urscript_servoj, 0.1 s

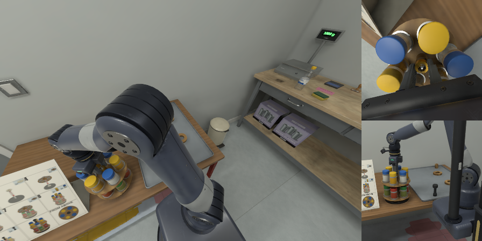R joints -47 30 84 0 66 -15, 371 331 177, 0 0 -100, 88 -48 0, 27. Torso joints 501. Base. Camera 13 118 708, 63 -31 -71, -45 -89 0
servoj([-0.8146, 0.5312, 1.4575, 0.0023, 1.1525, -0.2610])
rq_move(193)
set_torso([0.501])
set_base([0.000, 0.000, 0.0000])

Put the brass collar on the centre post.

servoj([-0.8138, 0.5391, 1.4630, 0.0023, 1.1389, -0.2616])
rq_move(216)
